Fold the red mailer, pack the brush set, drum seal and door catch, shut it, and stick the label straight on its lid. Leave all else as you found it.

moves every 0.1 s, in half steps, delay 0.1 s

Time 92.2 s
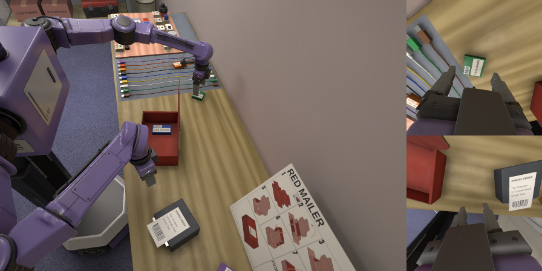C552 R472675333508600501555496417038e423619261 L515698474500600500464500407084e432628475

R500500500500500500496
R498500500500500500500
hold
hold
hold
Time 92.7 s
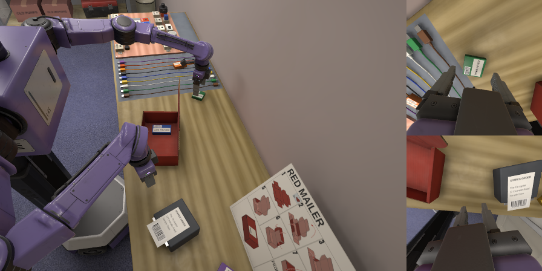C552 R472675333509600500555496417034e423619261 L515698474500600500464500407084e432628475

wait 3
L498498498
hold
hold
R500500500
hold
hold
L500524502500500500496
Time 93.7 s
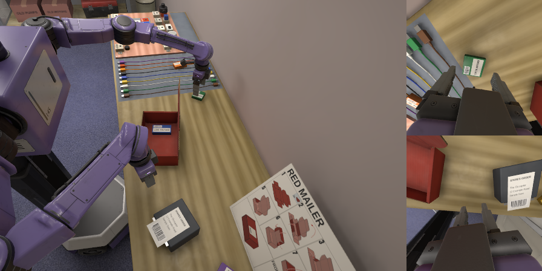C552 R472675333509600500555496417034e423619261 L515698474500600500464500407084e432627475

L501548504
L501560504500500500496
L502556502
L500540500502500500495
L500526498
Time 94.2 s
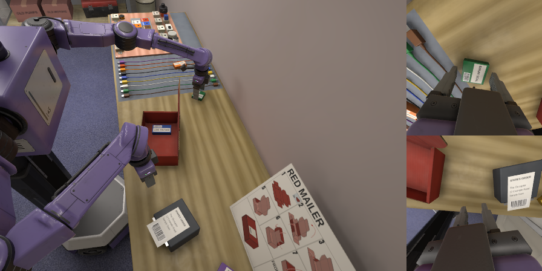C552 R472675333509600500555496417034e423619261 L515708474500600500464500407072e433633471

hold
hold
hold
L500500502500500500496
hold
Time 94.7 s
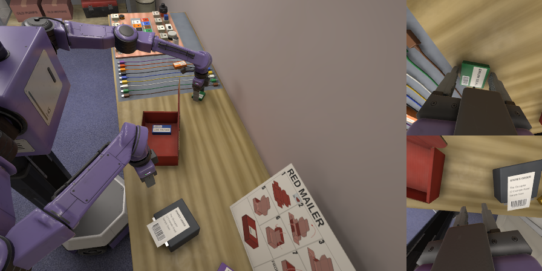C552 R472675333509600500555496417034e423619261 L515709474500600500464500407068e434634470

L500500500498500500496
hold
L500500500500500500496
hold
L500500500500500500496
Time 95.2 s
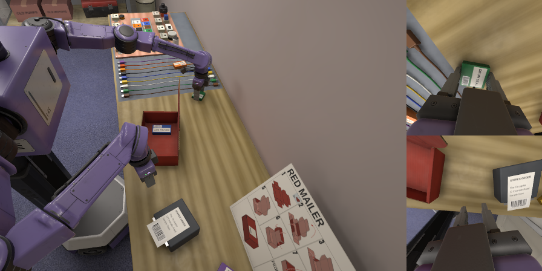C552 R472675333509600500555496417034e423619261 L515709474500600500464500407060e434634469

hold
L500500500500500500496
hold
L498500500500500500496
hold
hold
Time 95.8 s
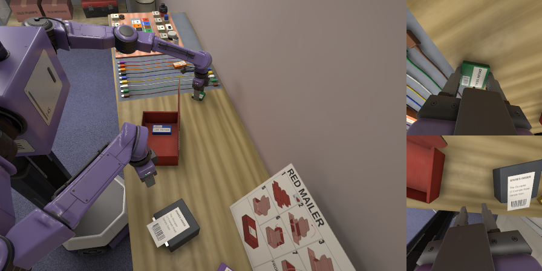C552 R472675333509600501555496417034e423619261 L515709474500600500464500407057e434634470

hold
L500500500500500500506
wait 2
R500500500 L479488494500498500500
L458474486500496500500e461466590
L437464480500494500500
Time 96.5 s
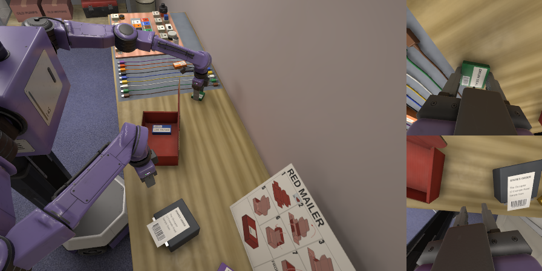C552 R472675332508600501555496417034e423619261 L513708473500600501465500406057e432631476

L419456475498490500500
L400446467498488500500
L385438460498486502500e421440595
L374432456500486502500e417446586
L370430456499484504500e419454573
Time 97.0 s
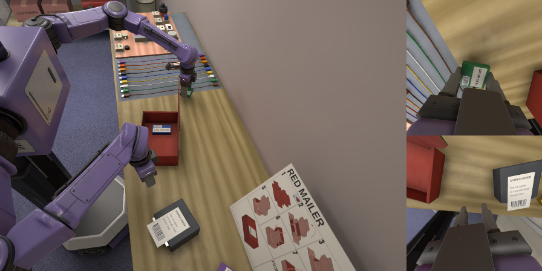C552 R472675333508600501555496417034e423619261 L494697467501600500472501404057e417620496

L368430457500484502500e419456562
L377434451499484504500e430462548
L391438439500484502500e447468533
L415450419499484504500
L450466395500484502500
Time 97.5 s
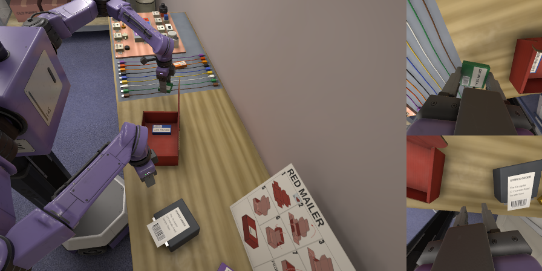C552 R472675333509600500555496417034e423619261 L470684456501600500483500401057e405613506

L479478372500484502500
L498486357500484502500e577472433
L505490350500484500500e584478420
L508490349498486500500e582478409
L508490349498486500500e577478402
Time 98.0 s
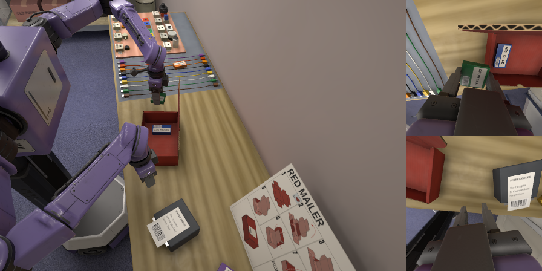C552 R472675332509600500555496417034e423619261 L469681428500600501494501400057e419607493

L508490349498484500500e573480393
L509496353498484500500e565486390
L507506363498486498500e556496392
L507532387498488498500e546512407
L504570425e535534433
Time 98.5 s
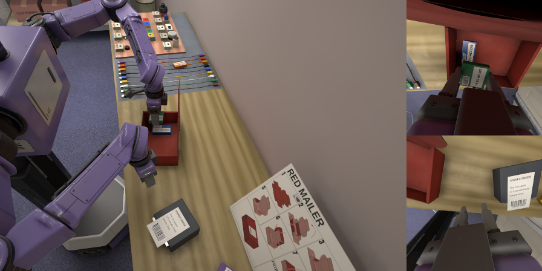C552 R472675332509600500555496417034e423619261 L470681400500600501504501400057e432604471

L501608460e529560454
L501632486e521572473
L500628498e515572483
L500600500e511560486
L500564502
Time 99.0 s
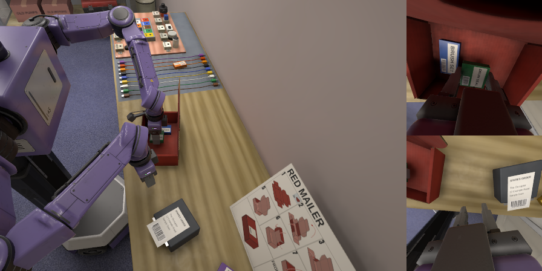C552 R472675333509600500555496417034e423619261 L470704395500600500506500400057e436617464

L500534500500500500500
L500516502
hold
hold
hold
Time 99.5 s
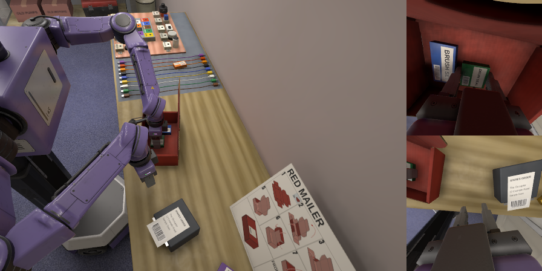C552 R472675333509600500555496417034e423619261 L470708395500600500506500400057e437619464

hold
R514504460500514502532 L500500500500500500510
R529508422502528502500 L500492500500500500506
R539510387501540504500 L500456500
R543512376501544504500 L500412500e491450515
R542512372501546504500 L500376500e487432518
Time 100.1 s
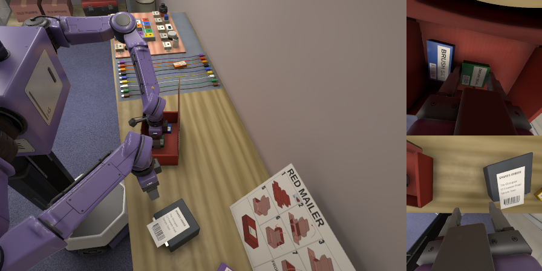C552 R476676321507600500542497409066e416620257 L470705395500600500506500400063e436616465

R544512374502546502500 L499366504e482428521
R544512374500546502500 L498378522500506500500e478438531
R543512376500544502500 L494400546500512498500e471450547
R544512374499544504500 L491432580502520498500e459470578
R543512376501544504500 L488460610503526496500e450488596
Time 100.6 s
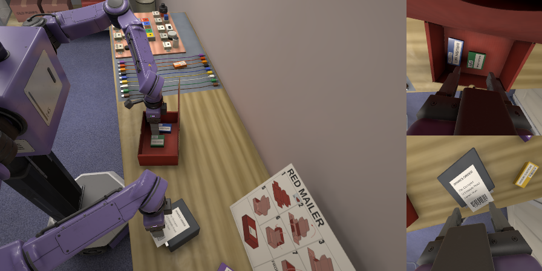C552 R485679295504600499512499401066e409621254 L470681399501600500502500400063e431604473

R543512376501546504500 L488480632503530496500e440502607
R543512376502546502500 L486490642503532496500e428512613
R545512376500546502500 L486492644503534496500e419516609
R543514378500544502500 L486494644503534496500e412522604
R538528393500540502500 L486494644503534494500e403526598
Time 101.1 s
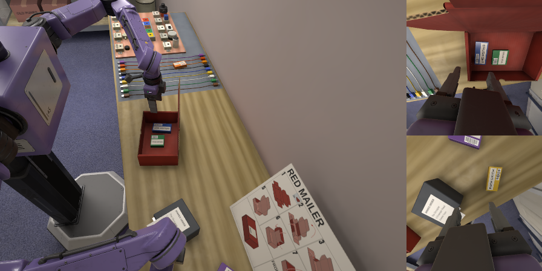C552 R495681269501600500480500402066e412622255 L467677425504600500481501402063e417606495

R530546412500532502500 L486494644503534494496e398530589
R520578445500522502500 L483494645503536494500e394530578
R512596470 L485494638503534496496e399528565
R504580489498504500500 L487496601502524498496e427522541
R502548498 L494498556502512500496
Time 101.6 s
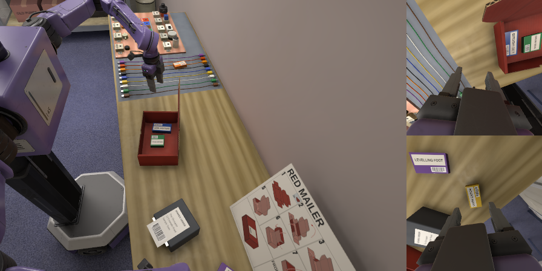C552 R499694255499600501462500408066e418624258 L465675453509600500459503409055e397612510

R502518500 L496500522502504500496
L499500506502502500496
L500500502502500500496
L500500502500500500496
L500500502500500500496
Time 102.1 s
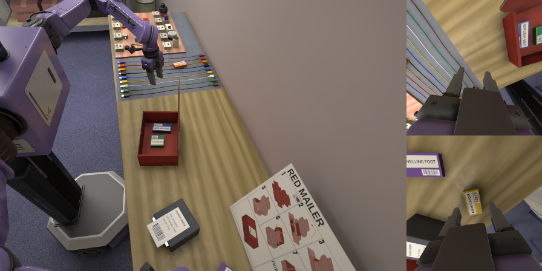C552 R500698255500600500462500408066e418624258 L464675458508600501455504411044e395612511

L500502500500500500496
L500500500500500500496
L500500500500500500496
L500500500500500500495
hold
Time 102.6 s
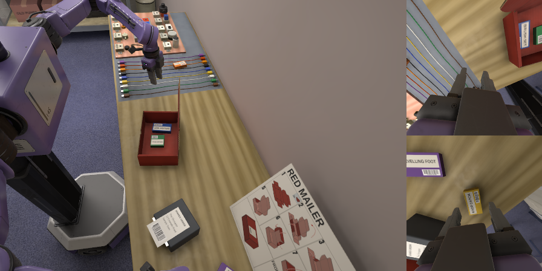C552 R500698255500600500462500407066e418624258 L464675458508600500455504411034e395612511

R500504500500500500496
R502524502
R502546502500498500496
R502558502
R502554500500498498496
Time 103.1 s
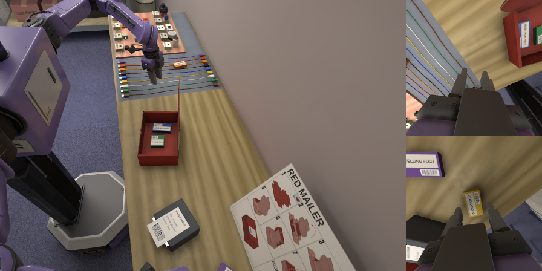C552 R500702255499600500462500407058e420626259 L464675458508600500455504411034e395612511

R500540500
R500526502
hold
hold
hold
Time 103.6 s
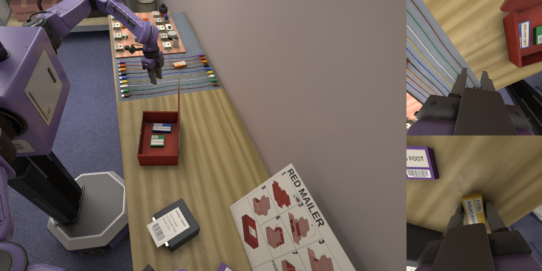C552 R500709255500600500463500407054e421627260 L464675458508600500455504411034e395612511

R500500500500500500496
hold
R500500500500500500496
R500500500500500500496
R500500500500500500496
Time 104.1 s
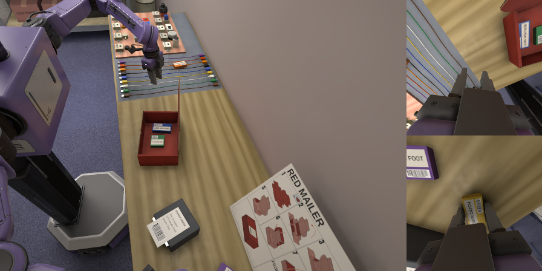C552 R500709255500600500463500407046e421627260 L464675458508600500455504411034e395612511

R500500500500500500496
R500500500500500500496
R500500500500500500496
R500500500500500500496
hold
R500500500500500500496
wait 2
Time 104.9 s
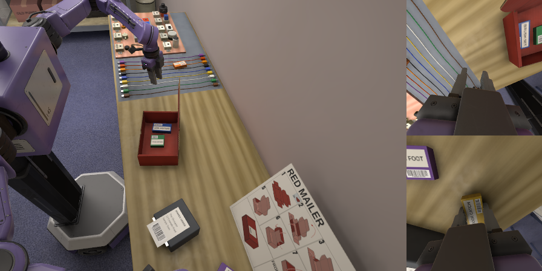C552 R500709255500600500463500407039e421627260 L464675458508600500455504411034e395612511

R500452500
R500406500
R497370504500500500506
R494366511
R487390538500496502500
R481422570500494502500e478492488
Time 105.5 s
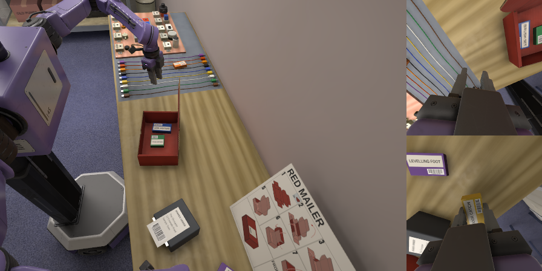C552 R500690256501600500463500407039e416622257 L464675458508600500455504411034e395612511

R473458603500488502500
R465480624500486502500
R460494637500486500500
R459498643502486500500
R459500645502486500500
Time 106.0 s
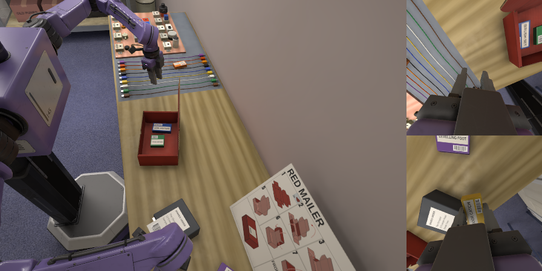C552 R494683278501600499470499404039e413621256 L464675458508600501455504411034e395613511

R459500645502484502500
R459502645500484502500e530500514 Le500500502
R459502647500484502500
R459502647502486500500
R459500645502486500500
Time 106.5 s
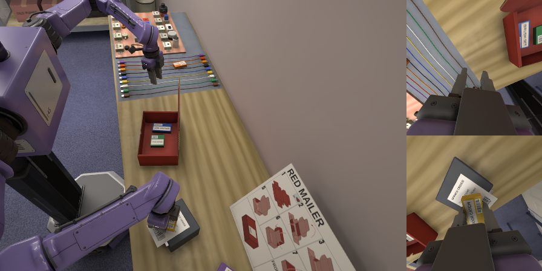C552 R486683307500600499481499402039e419621259 L464675458508600500455504411034e395613511

R459500643502486500500
R459500643502484500500e565494545
R459500643502484500500e569494554
R461498643500484500500e577494567
R467496644500486500500e578492573
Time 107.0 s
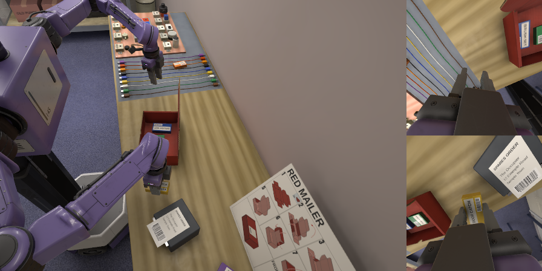C552 R478683336500600500491500400039e432619268 L464675458508600501455504411034e395613511

R473492644500486500500e581488590
R486488644502486500500e579486602
R498486644502486500500e573488609
R507494636502486500500e565496612
R510512620502486498500e552508603
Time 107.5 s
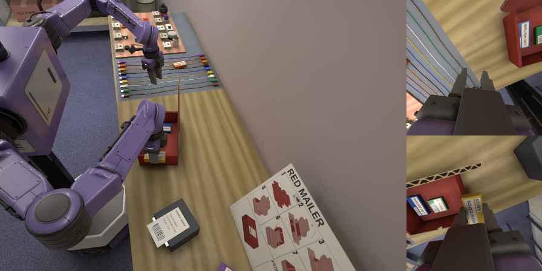C552 R474681365500600499501499400039e448617289 L464675458508600501455504411034e395613511

R509550585e535528576
R505590550e520548548 Le500502500
R503622519e509564526
R501634504e503572517 Le500500500
R502610498e500562512
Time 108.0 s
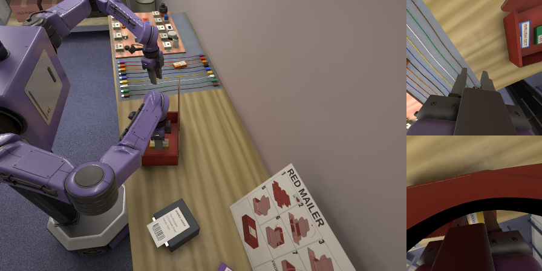C552 R475695379500600500506500400039e453626300 L464675458508600500455504411034e395613511

R500578498500500500500
R501544496
R498524498
hold
hold
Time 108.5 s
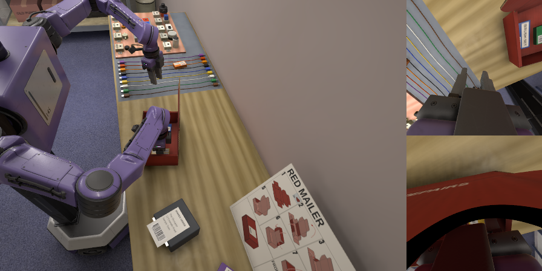C552 R475707379500600500506500400039e453631301 L464675458509600500455504411034e395613511

hold
R501510496500500502510 L512468492500510500500
R501502496500500500506 L522438482498524500500
R502460498500500500500 L543428465496546499500
R500410498e500454488 L556440451494564501500
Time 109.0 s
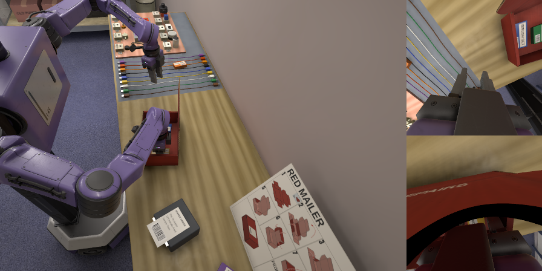C552 R475708379500600500506500400046e453631301 L466670456509600499449504414034e397610509

R500374500e501434486 L566454441494576501500
R500360500e497430485 L571462436494582501500
R500356500e496424491 L573464436492584501500
R500354500e493426493 L573464434492586501496
R500356500e491422496 L573464436492586501500
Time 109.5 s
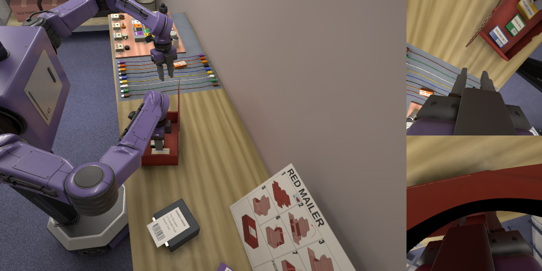C552 R475683379500600500506500400046e452617299 L480660445505599491412500452034e412608499

R500354500e489424502 L568466439492580501500
R500356500e487426504 L549476456494558499500
R500360498500496500500 L527488474
R505384493502484500500
R510410488502468498500
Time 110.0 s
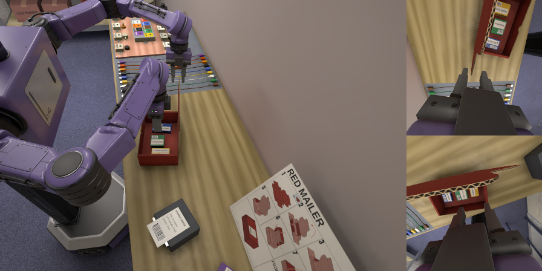C552 R476654379500600500507500400046e450602299 L490655435499599486400498494030e422609490

R520446477504448499500e495502485
R530474469505432497500e498528475
R536494462507424497500e501544472
R537500462507420495500e499544471
R537500462507418495500e499546473
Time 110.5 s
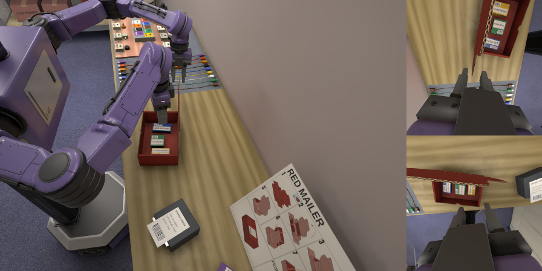C552 R480645374501600504546503411046e449606294 L490655435499599486400499494030e422609490

R535500464505418493500e498542477
R535500464505418493500e499544482
R536502462505418495500e496542479
R536502462507418495500e495540481 L500500500
R534502461507418495500e497540485
